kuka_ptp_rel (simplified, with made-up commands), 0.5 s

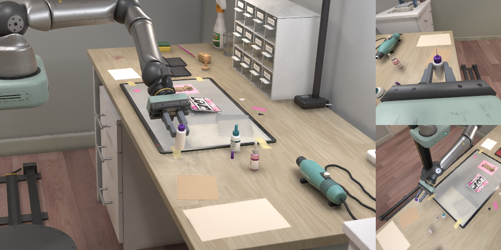R joints -19 88 -70 112 -32 -10 -56, 448 -451 95, 8 -90 -42, -100 -9 0, 26. Torso joints 515. Camera 18 -1928 742, 27 89 -38, 96 -28 2

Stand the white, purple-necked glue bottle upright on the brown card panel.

PTP_REL {A1 3.29, A2 4.19, A3 -1.58, A4 -4.01, A5 1.80, A6 -0.58, A7 0.88}
GRIP(24.0)
